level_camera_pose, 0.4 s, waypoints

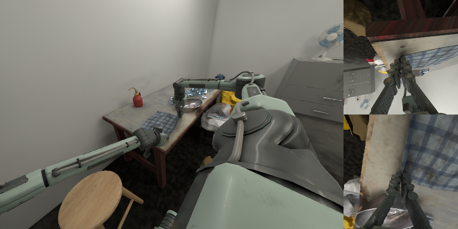R 61 444 685, 7 98 19, -92 -1 39, 3. L -31 445 464, 29 64 71, -92 0 38, 2. Camera 1019, 0 54 84, 100 0 0
R515611421507598519408499539003 L492611366529564571408500538002

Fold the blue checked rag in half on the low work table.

R510596420506599516408500539006 L487596364521567572404500528000
